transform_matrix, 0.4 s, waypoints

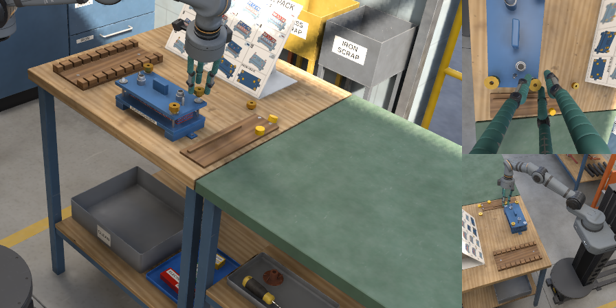R 547 -439 982, 21 25 -94, 61 72 33, 34. Base. Camera -559 -1476 1812, 64 52 -57, 68 -73 10
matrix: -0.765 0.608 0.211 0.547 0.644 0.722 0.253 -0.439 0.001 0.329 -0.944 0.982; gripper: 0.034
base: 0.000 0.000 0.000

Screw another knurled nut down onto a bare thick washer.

matrix: -0.765 0.608 0.211 0.547 0.644 0.722 0.252 -0.440 0.001 0.329 -0.944 0.975; gripper: 0.023
